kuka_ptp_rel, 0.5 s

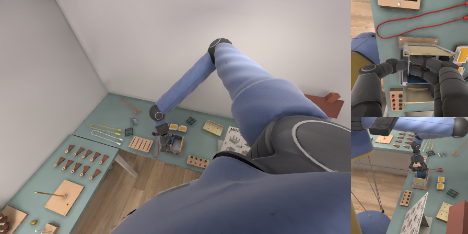R joints 83 34 -126 122 -61 -28 -141, 508 -181 75, 4 -6 -100, 70 -71 8, 1, tips 0 -14 158, 15 10 160, -15 10 160. Torso joints 928. Base. Camera 123 -43 936, 53 -29 -79, -49 -87 0

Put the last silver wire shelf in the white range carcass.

PTP_REL {A1 1.08, A2 0.20, A3 0.41, A4 1.26, A5 -1.07, A6 0.66, A7 1.14}
GRIP(8.2)
SET_thumb({thumb_x 0.0, thumb_y -1.1, thumb_z 0.1})
SET_index({index_x 0.0, index_y 2.3, index_z 0.0})
SET_middle({middle_x 0.0, middle_y 2.4, middle_z 0.0})
